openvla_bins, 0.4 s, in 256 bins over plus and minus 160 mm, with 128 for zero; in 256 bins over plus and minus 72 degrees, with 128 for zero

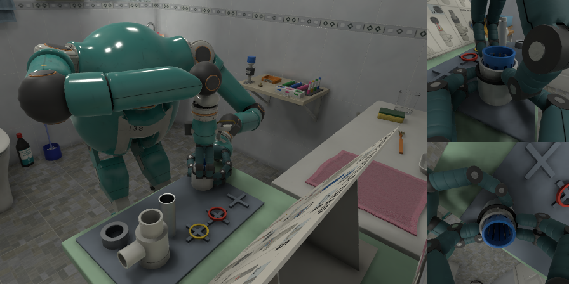R -25 71 723, -3 88 47, 5 47 -88, 47, tips 0 -33 129, 12 31 130, -12 31 129. L -25 85 737, -33 60 -73, -94 -19 27, 50, tips 0 33 145, 12 -34 146, -12 -34 146. Camera 1254, 4 -88 -47

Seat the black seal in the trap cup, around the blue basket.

127 91 96 129 117 122 101 128 127 128 128 129 127 128 128 127 128 128 128 128 128 128 72 128 128 128 128 128 128 128 128 128
